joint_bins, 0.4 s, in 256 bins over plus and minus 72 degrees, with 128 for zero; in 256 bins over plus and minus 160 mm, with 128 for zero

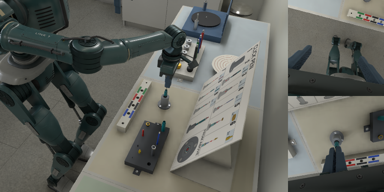R joints 85 -3 -94 53 -91 83 -124, 539 47 121, 0 1 -100, 0 -100 -1, 3. L joints 116 53 -84 128 -61 100 -101, 305 178 337, 0 0 -100, 0 -100 0, 110. Torso joints 416. Base. Camera 696 -703 803, -22 67 -70, 94 35 4

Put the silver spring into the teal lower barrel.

127 128 128 128 128 127 128 0 128 128 128 128 128 128 128 255 128 128 128 128
